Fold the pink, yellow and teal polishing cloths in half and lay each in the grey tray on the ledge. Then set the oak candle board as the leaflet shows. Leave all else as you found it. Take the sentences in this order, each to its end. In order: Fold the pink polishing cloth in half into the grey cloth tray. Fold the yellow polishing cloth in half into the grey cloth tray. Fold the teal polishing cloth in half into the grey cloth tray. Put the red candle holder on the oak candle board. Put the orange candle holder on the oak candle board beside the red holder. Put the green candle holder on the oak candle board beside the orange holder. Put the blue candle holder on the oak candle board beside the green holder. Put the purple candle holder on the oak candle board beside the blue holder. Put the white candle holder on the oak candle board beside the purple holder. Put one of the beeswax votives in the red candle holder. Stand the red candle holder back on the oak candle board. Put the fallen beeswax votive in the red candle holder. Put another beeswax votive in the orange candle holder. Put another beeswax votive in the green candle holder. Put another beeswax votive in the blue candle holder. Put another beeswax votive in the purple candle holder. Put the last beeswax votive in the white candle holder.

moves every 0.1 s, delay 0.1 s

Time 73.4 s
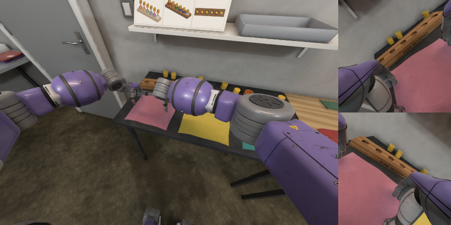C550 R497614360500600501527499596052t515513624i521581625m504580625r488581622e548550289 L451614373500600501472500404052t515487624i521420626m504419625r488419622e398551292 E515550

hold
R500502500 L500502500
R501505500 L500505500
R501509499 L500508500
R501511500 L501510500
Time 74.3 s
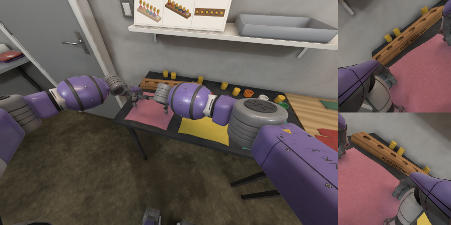C550 R497620360500600501527499596052t515513624i521581625m504580625r488581622e547552288 L452620373500600500472500404052t515487624i521420626m504419625r488419622e400553292 E515550

R501509500 L501508500
R500505500 L500506500
R500502500
hold
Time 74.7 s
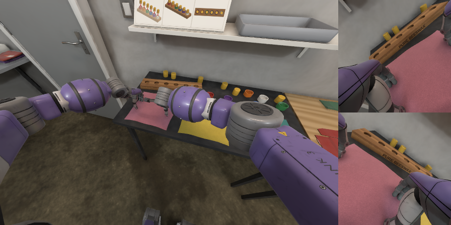C550 R498623360500600501527499596053t515513624i521581625m504580625r488581622e546554288 L452623373500600501472501404052t515487624i521420626m504419625r488419622e401555292 E515550

hold
R500501500 L500501500
R500502500 L500502500
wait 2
Rt500505500i500495500m500495500r500495500 Lt500495500i500505500m500505500r500505500
hold
Ri500495500r500495500 Lt500495500i500505500r500505500
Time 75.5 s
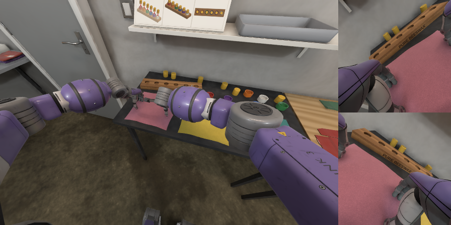C550 R497623360500600501527499596050t515513624i521579625m504579625r488579622e546554288 L452623373500600501472501404049t515485624i521421626m504421625r488421622e401555292 E515550

R500502500500500500500t500505500i500495500m500495500r500495500 Lt500496500i500506500m500505500r500505500
Ri500495500m500495500r500495500 Lt500496500m500505500r500505500
Rt500501500i500495500m500495500r500495500 Lt500496500i500506499r500505500
Ri500494500m500495500r500495500 L500502499499500500500t500496500i500507499m500505500r500505500
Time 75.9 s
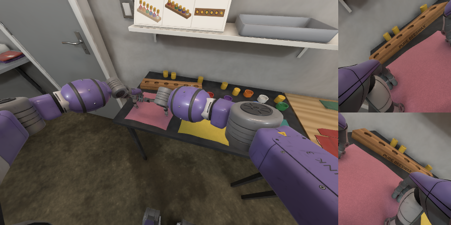C550 R497623360500600501527499596045t515514625i521575626m504573625r488572622e546554288 L452623373500600501473501404041t515481624i521424626m504427625r488428622e401555292 E515550

Ri500494500m500495500r500495500 Lt500496500m500505500r500505500
Ri500493500m500495500r500495500 Lt500496500i500504500r500505500
Ri500492499m500495500r500495500 Lt500496500i500504500m500505500r500505500
Ri500497499m500495500r500495500 Lt500495500m500505500r500505500
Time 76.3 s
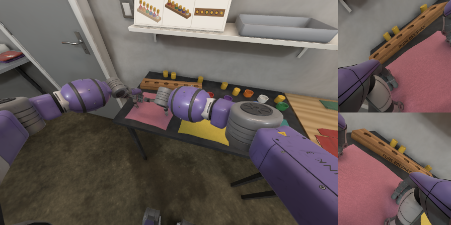C550 R497623360500600501527499596041t515514624i521573626m504567625r488566622e546554288 L452623373500600501473501404033t515478624i521431625m504429625r488434622e401555292 E515550

Rm500495500r500495500 Lt500495500i500504500m500501500r500505500
Rm500495500r500495500 Lt500495500i500504501r500505500
Rm500495500r500495500 Lt500495500i500504500r500505500
Rm500495500r500495500 Lt500494500i500505500r500505500
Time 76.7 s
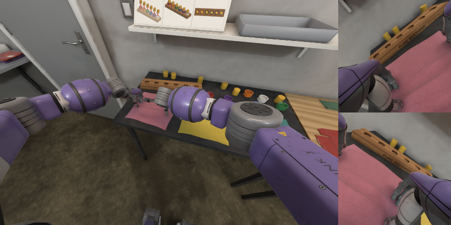C550 R497623360500600501527499596036t515515624i521571625m504562626r488560622e546554288 L452623373500600501472501404026t515473625i521435626m504430626r488440622e401555292 E515550

Rm500494500r500494500 Lt500494500i500507500r500505500
Rt501509500i500497500m500497499r500502500 Lt500494500i500506500r500505500
Rt502523496i500490498m500494497 Lt500493500i500507500r500505500
Rt503534491i499482495m500491495r500503500 Lt500493499i500509499r500506500
